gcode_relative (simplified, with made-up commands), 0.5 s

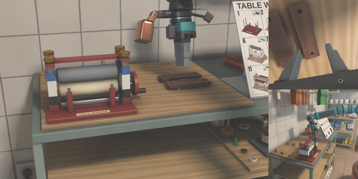R 806 97 851, -22 3 -97, -97 10 22, 49. Camera -106 592 1149, 88 -32 -35, -35 -94 -1

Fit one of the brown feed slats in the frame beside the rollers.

G91 G1 X0.6 Y-0.7 Z-8.3 A0.0 B0.1 C-0.4 S49.0
